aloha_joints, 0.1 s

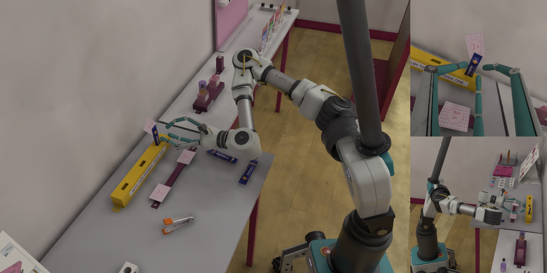R joints 123 52 -124 143 5 -111 -149, 687 -264 100, 88 -43 -18, -45 -89 -7, 35, tips 0 -36 200, 16 9 199, -15 9 199. Torso joints 110. Base. Camera 550 690 947, 1 -74 -68, -100 3 -4
[2.145, 0.907, -2.158, 2.494, 0.091, -1.944, -2.607, 0.20, 0.000, -0.036, 0.200, 0.016, 0.009, 0.199, -0.015, 0.009, 0.199, 0.110, 0.000, 0.000, 0.000]

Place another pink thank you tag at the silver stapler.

[2.235, 0.804, -2.057, 2.505, 0.511, -2.045, -2.355, 0.20, 0.000, -0.036, 0.200, 0.016, 0.009, 0.199, -0.016, 0.009, 0.199, 0.111, 0.000, 0.000, 0.000]
